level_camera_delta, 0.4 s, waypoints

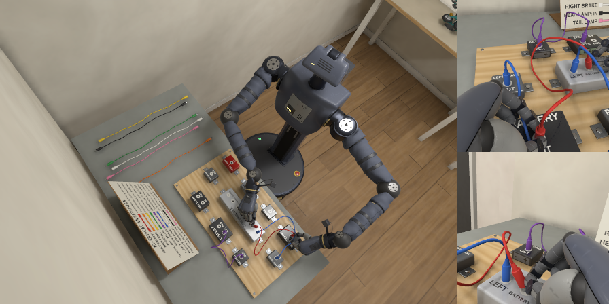R 288 1382 317, 27 73 -63, -56 -42 -72, 0, tips 18 52 119, 15 59 127, 7 45 63, -10 43 56, -21 38 54. L 475 1384 256, -37 79 48, 76 -4 65, 0, tips 17 -36 122, 18 -57 124, 6 -45 63, -10 -42 56, -21 -38 54. Base. Camera 1448, 11 89 44, 99 -12 0

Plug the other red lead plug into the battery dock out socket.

R501502497502500499500t502511493i502485495m500500500r500499501l500500500 L500502500500500499500t502479491i502521491m500501501r501501500l501500500 B500500500
